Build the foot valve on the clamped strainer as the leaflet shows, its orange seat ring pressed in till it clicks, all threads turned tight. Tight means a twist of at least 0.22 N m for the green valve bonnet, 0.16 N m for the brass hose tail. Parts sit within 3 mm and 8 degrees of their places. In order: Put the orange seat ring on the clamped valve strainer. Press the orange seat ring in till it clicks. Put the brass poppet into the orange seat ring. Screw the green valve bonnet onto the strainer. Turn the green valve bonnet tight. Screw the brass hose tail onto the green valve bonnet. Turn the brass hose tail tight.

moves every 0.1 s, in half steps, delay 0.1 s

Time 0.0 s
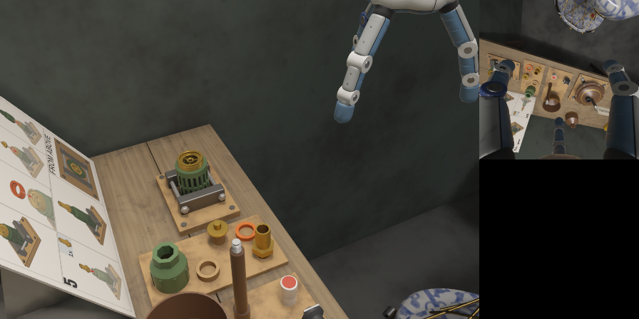C539 R539557356500600500521500402142t500418647i571541647m429541647e619491368

hold
B503499500
B511496500
B522493500
B530491500
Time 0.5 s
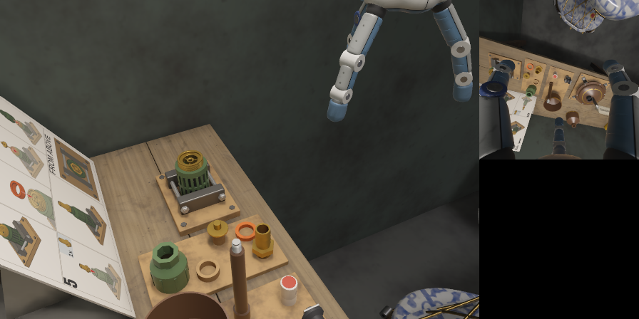C539 R535556356500600500521500402142t500418647i571541647m429541647e617491369

B534489500
B533489501
B530490501
B524492500
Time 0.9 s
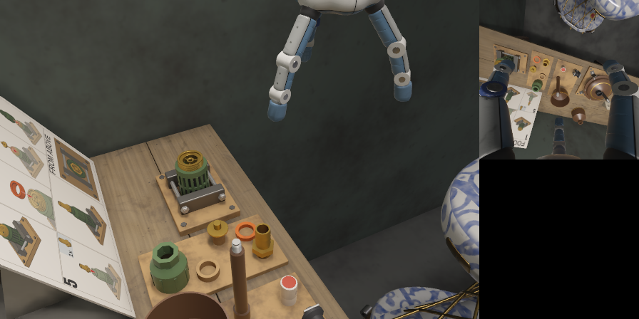C539 R520557357500600500521500402142t500418647i571541647m429541647e602491370

B514496500
hold
hold
hold
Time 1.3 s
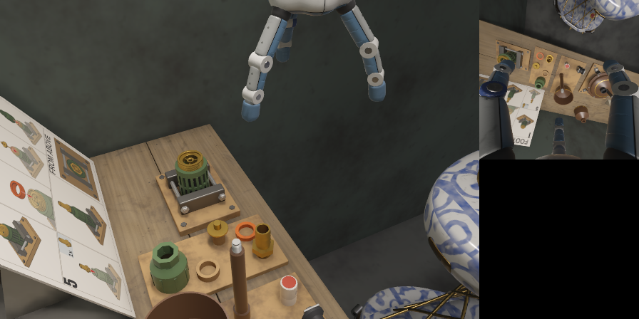C539 R515556358500600500521500402142t500418647i571541647m429541647e595491371

hold
hold
hold
hold
R500490500
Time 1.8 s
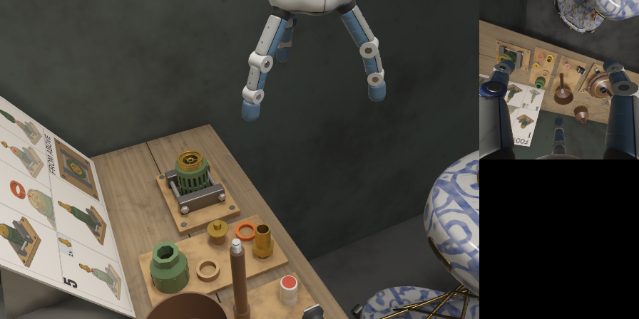C539 R515557358500600500521500402142t500418647i571541647m429541647e595491371

R498484501t500503500i498499500m502499500
R489504509500496500500t500508500i493496500m507496500
R479534516500492500500t500512500i490494500m510494500
R474564519500490500500t500511500i491495500m509495500
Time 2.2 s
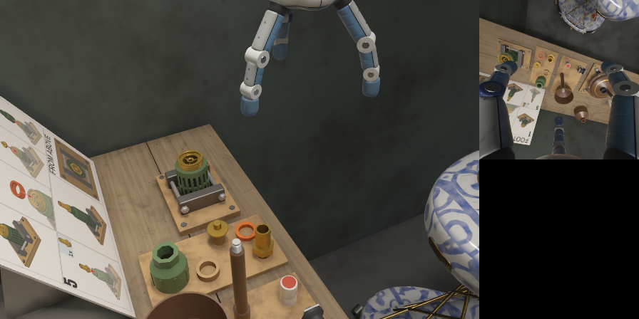C539 R513557359500600500523500403137t500424647i566538647m434538647e594491371

R472582523500488500500t500508500i491495500m509495500
R473590525500486500500t500506500i491495500m509495500
R474592522501486502500t500505500i491495500m509495500
R473592520501488502500t500505500i491495500m509495500
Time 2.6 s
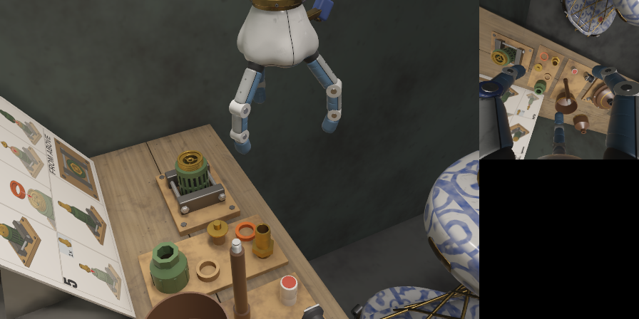C539 R507575364501600500533499405112t500435647i555532647m445532647e587493371

R474590522501488502500t500506500i491495500m509495500
R472592523501486502500t500507500i491495500m509494500
R474590522499486503500t500508500i490494500m510494500
R474584522499488503500t500508500i490494500m510494500
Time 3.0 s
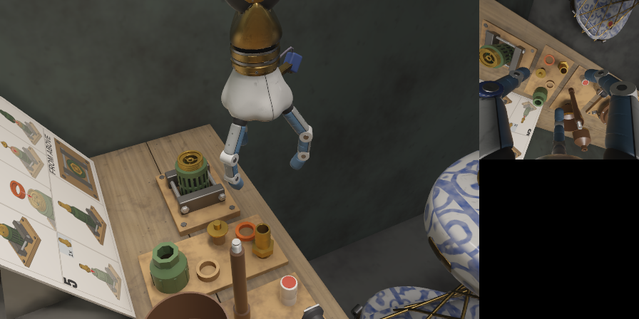C539 R501596369501600500542500409091t500442647i545526647m456526647e575497372

R476572521501490502500t500508500i490494500m510494500
R478558517501492502500t500508500i490494500m511494500
R483546514501494502500t500509500i490494500m510494500
R488530511501496502500t500512500i495497500m505497500
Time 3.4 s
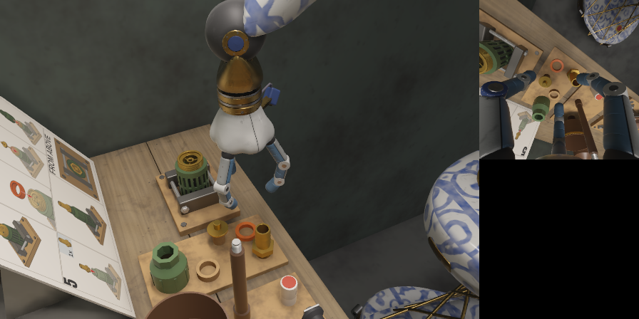C539 R496611373501600500548500413067t500452647i533519647m467519647e564503374

R491516508t500512500i495497500m504498500
Rt500512500
R498502501500498500500t500506498i489494497m511494497
Rt500502500i499500500m501499500
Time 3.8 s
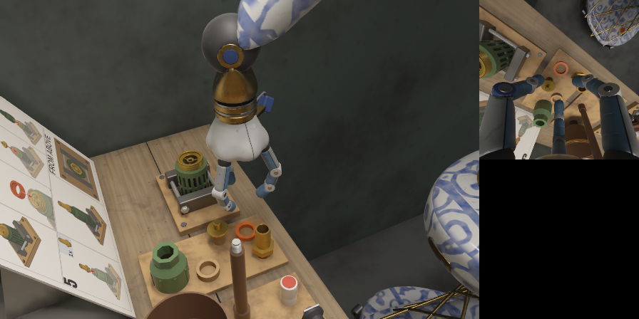C539 R494614374500600500550500413049t500466647i527516647m472516647e561505374

Rt500502500
R502500499
R504510499
R504524499i501500500m499501500
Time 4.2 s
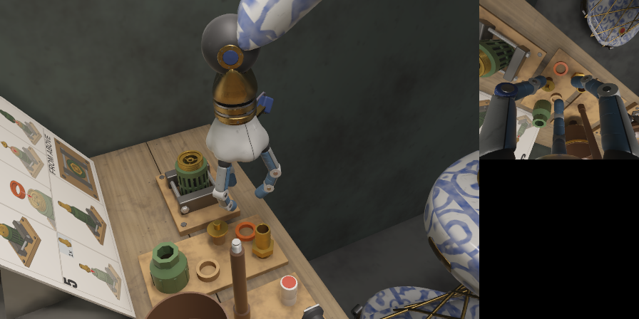C539 R494615374500600500550500414045t500469647i526515647m474515647e561505374

R506542501
R506554501
R504558499
R502558499
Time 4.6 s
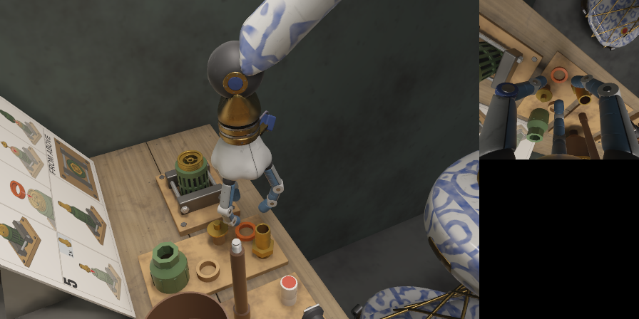C539 R495625374501600500550500414046t500469647i527515647m473515647e557508375

R500550500
R500538500
R502526499
R500518500
